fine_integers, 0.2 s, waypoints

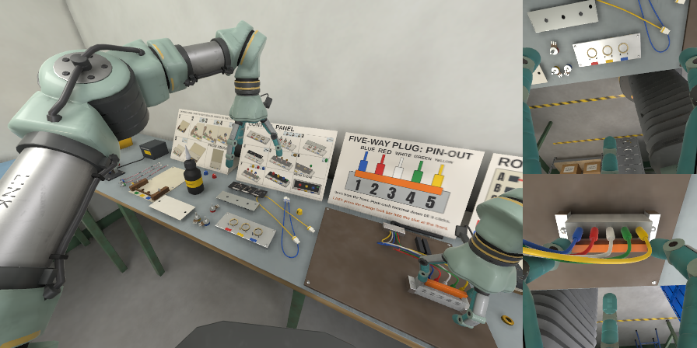R 350 -401 64, -4 -5 -100, -77 -63 6, 83, tips 0 -51 147, 44 26 147, -41 23 146. L 577 81 295, 0 0 -100, 0 -100 0, 142, tips 0 82 147, 71 -41 147, -71 -41 147. Base. Camera 115 6 517, 84 8 -54, 9 -100 0
35044,-40090,6406,27871,-13170,-276,8305,0,-5107,14673,4362,2586,14677,-4060,2328,14631,57705,8126,29455,-31398,-5,34,14210,0,8201,14657,7109,-4105,14653,-7108,-4106,14653,0,0,0

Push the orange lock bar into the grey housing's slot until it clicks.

35057,-40089,6041,27879,-13168,-262,6644,0,-4607,14673,3866,2088,14676,-3760,2129,14631,57687,8113,29470,-31396,-6,30,14210,0,8201,14657,7109,-4105,14653,-7108,-4106,14653,25,2,0
